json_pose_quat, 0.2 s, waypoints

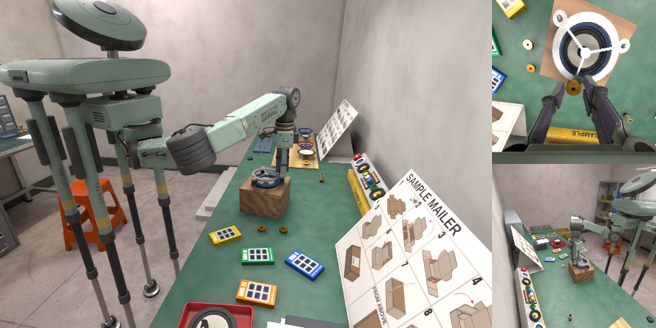R 647 220 161, 0 0 -100, -46 89 0, 33. Base. Camera 947 -542 533, -47 79 -40, 87 50 -2
{"arm": {"position": [0.647, 0.220, 0.161], "rotation": [0.001, -0.235, 0.972, 0.001], "gripper": 0.033}, "base": [0.000, 0.000, 0.000]}

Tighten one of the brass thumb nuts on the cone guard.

{"arm": {"position": [0.648, 0.220, 0.161], "rotation": [0.001, -0.460, 0.888, 0.001]}}
